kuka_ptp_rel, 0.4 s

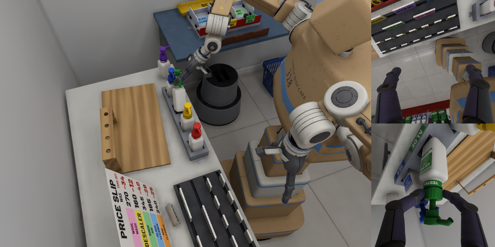R joints 112 39 -123 118 -53 -28 114, 483 -252 1013, 58 6 -81, 51 75 42, 28, tips 0 -22 145, 0 23 146. L joints 159 45 -115 132 -79 52 -99, 248 289 1206, 0 0 -100, 0 -100 0, 126, tips 0 75 146, 0 -74 147. Torso joints 566. Base. Camera 523 564 1876, -5 -56 -83, -100 8 0

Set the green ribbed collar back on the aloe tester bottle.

R: PTP_REL {A1 4.29, A2 -31.16, A3 -2.86, A4 -7.16, A5 -20.11, A6 7.69, A7 19.45}
R: GRIP(13.9)
L: PTP_REL {A1 0.21, A2 -0.02, A3 0.11, A4 -0.02, A5 -0.11, A6 0.24, A7 -0.01}
SET_torso({t1 -0.9})
